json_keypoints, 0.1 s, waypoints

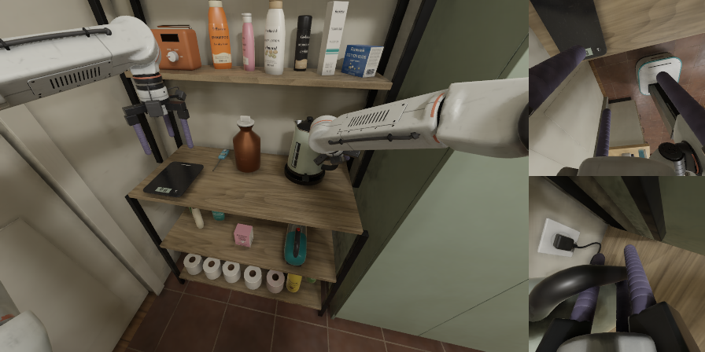R 803 -145 986, 67 -39 -64, -47 -88 5, 36. L 589 401 1098, 0 0 -100, 0 -100 0, 116. Camera 142 19 1373, 77 16 -62, 20 -98 0
{"right": {"points": [723.7, -98.6, 1063.0, 816.4, -120.5, 985.0, 790.5, -169.6, 987.8]}, "left": {"points": [588.8, 401.5, 1218.3, 588.5, 333.3, 1098.4, 588.5, 469.3, 1098.2]}}

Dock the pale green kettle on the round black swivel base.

{"right": {"points": [722.3, -101.1, 1065.3, 814.2, -124.6, 988.1, 792.4, -166.1, 989.0]}, "left": {"points": [587.4, 401.4, 1219.0, 587.3, 333.3, 1099.0, 587.3, 469.3, 1098.9]}}
